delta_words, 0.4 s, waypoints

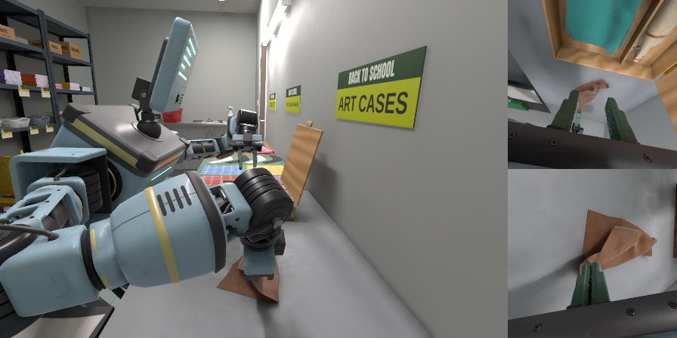R 8 309 454, -2 87 50, -6 -50 86, 2. L -19 214 932, 4 77 -64, 100 0 7, 40. Base. Camera 398, 0 23 97, 100 -2 0

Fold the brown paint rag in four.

R right 1 down 2 near 2 tipaway 0 close 2 L down 1 near 1 tipaway 0 B500500500
